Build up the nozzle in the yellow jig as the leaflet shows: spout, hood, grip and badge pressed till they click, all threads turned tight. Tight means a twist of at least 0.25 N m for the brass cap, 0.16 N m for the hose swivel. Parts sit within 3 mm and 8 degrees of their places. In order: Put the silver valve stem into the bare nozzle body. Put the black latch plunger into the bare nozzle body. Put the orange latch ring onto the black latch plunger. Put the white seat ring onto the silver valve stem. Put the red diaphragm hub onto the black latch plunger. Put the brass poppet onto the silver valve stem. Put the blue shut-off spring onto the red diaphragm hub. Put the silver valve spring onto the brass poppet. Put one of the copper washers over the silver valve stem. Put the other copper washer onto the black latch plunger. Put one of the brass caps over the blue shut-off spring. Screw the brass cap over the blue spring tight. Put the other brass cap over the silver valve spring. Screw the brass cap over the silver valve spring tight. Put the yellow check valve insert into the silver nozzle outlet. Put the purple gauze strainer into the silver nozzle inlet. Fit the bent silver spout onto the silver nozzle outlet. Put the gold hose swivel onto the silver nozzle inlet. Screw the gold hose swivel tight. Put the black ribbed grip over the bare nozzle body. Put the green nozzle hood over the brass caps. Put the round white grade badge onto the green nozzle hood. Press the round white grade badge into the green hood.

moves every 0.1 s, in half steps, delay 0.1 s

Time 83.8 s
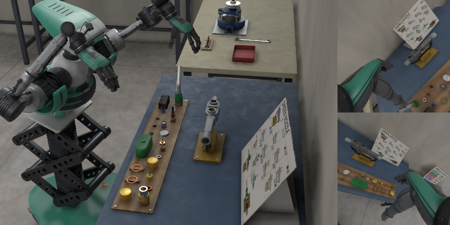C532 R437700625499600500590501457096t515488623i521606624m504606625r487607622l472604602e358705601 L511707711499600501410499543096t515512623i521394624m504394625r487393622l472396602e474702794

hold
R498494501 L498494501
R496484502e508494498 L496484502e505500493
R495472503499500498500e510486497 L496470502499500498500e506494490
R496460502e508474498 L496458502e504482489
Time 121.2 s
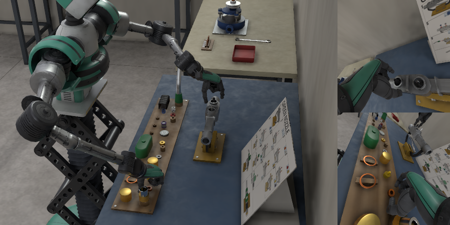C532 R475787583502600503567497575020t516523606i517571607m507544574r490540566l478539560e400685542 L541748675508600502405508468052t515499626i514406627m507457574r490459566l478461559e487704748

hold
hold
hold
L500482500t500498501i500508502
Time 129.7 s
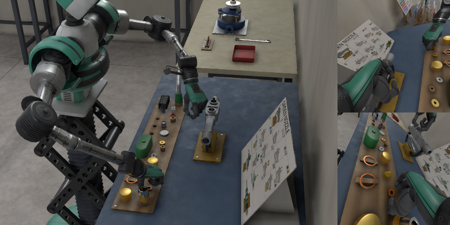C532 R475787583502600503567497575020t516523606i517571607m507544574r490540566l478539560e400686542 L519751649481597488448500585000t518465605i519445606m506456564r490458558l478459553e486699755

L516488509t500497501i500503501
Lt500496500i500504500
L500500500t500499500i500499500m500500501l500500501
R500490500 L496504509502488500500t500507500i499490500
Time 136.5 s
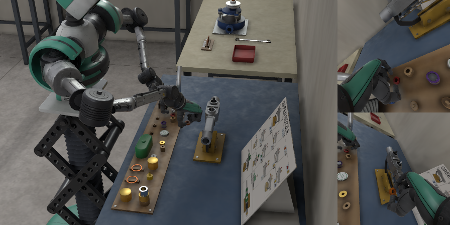C532 R515752637501600502580498560009t518529606i518562608m507544568r490541560l479541554e445682557 L498787710502600501400502495019t517477607i517429608m506456574r490459566l478461560e457702784

R562464591502510500500i500495498m500500498r499501499l500500499
R557472584500508500500t500503499r500501498
R553478577500508498500i501494498m500500497r500501498l500501498
R547484570500508498500m500501498r500501498l500501498e544494572
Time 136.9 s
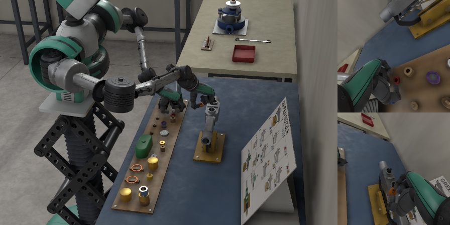C532 R528745656501600502584498555009t517529606i518562608m507544566r490542559l478541553e460681573 L498787710502600501400502495019t517477607i517429608m506456574r490459566l478461560e457702784

R541490559502508498500t500503498m500501498r500501498
R537496549502508498500
R529506541500510498500
R524510534500510500500
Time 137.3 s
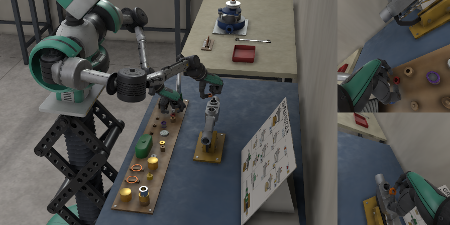C532 R538743669502600502587497550009t518530607i518562608m507545564r490543557l478542551e468681586 L498787710502600501400502495019t517477607i517429608m506456574r490459566l478461560e457702784

R515514521500508500500t500502499i501495498
R506514509
R500510502500502498500
Rt499500499i500497499m500500501r500499501l501500501
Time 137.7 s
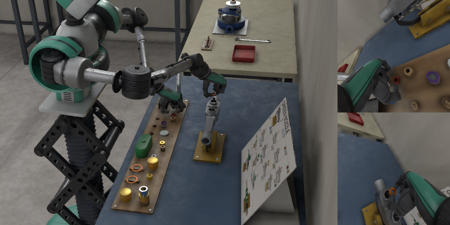C532 R541746674502600502589498545009t518530607i518562608m507545564r490543556l478542551e470683593 L498787710502600501400502495019t517477607i517429608m506456574r490459566l478461560e457702784

Rm500499502r500499502l501499502
Rm500499503r500499503
Rm500499503l500499502
hold
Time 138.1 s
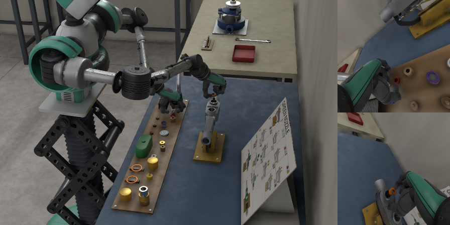C532 R541746674502600502589497545009t517529607i518562608m507544565r490542558l479541553e470683593 L498787710502600501400502495019t517477607i517429608m506456574r490459566l478461560e457702784

hold
R502500498
R501504496502500500500
R501508496
R502510498
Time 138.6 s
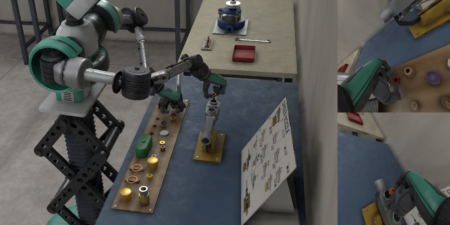C532 R541747674503600502589497545009t517529606i518562608m507544567r490542560l478540554e470684593 L498787710502600501400502495019t517477607i517429608m506456574r490459566l478461560e457702784

R502510498
R500512500
R500512500
R498512500
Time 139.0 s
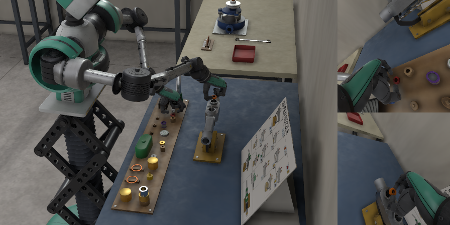C532 R542749673503600502589496545009t517529606i518562608m507544567r490542560l478540554e470685593 L498787710502600501400502495019t517477607i517429608m506456574r490459566l478461560e457702784

R500510500
R500510500
R500510500
R500508500
